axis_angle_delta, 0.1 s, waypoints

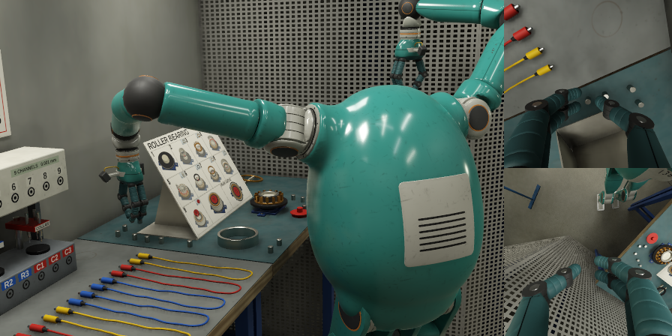R 324 -297 365, 1 -1 -100, 6 100 -1, 19, tips 0 -19 145, 12 17 146, -12 17 146. L 339 550 90, -1 0 -100, 95 33 -1, 19, tips 0 19 145, 12 -17 147, -12 -18 147. Base. Camera -1209 794 577, 91 -34 -24, -36 -93 -3

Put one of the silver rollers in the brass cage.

right position: 0.0 0.0 -0.1; gripper: 1.9; thumb: 0.0 0.0 0.0; index: 0.0 0.0 0.1; middle: 0.0 0.0 0.1
left position: 7.9 1.5 -3.1; rotation: 0.13 -0.12 0.98 4.1; gripper: 1.9; thumb: 0.0 -0.1 0.0; index: 0.0 0.0 0.0; middle: 0.0 0.0 0.0
base: 0.0 0.0 0.0
